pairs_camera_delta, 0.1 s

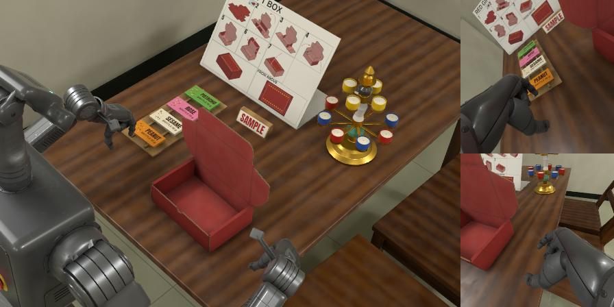R 79 251 1703, -49 27 83, 68 -47 56, 38, tips 16 10 124, 15 84 125, 7 44 74, -10 41 66, -22 39 60. L -305 -41 1965, -5 69 72, -66 52 -54, 38, tips 15 -10 124, 15 -83 125, 6 -44 74, -10 -40 66, -22 -39 60. Base. Camera 1468, 5 -69 -72

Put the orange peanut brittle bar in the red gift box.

R: position x=-1 y=+1 z=-2 rotation rx=+0.1 ry=+0.0 rz=-0.1 grip=+1 thumb thumb_x=+0 thumb_y=+0 thumb_z=+0 index index_x=+0 index_y=+0 index_z=+0 middle middle_x=+0 middle_y=+0 middle_z=+0 ring ring_x=+0 ring_y=+0 ring_z=+0 little little_x=+0 little_y=+0 little_z=+0 | L: position x=-1 y=+1 z=-3 rotation rx=+0.1 ry=+0.0 rz=+0.0 grip=-1 index index_x=+0 index_y=+0 index_z=+0 middle middle_x=+0 middle_y=+0 middle_z=+0 little little_x=+0 little_y=+0 little_z=+0 | base forward=+23 left=+7 turn_left=-0.5
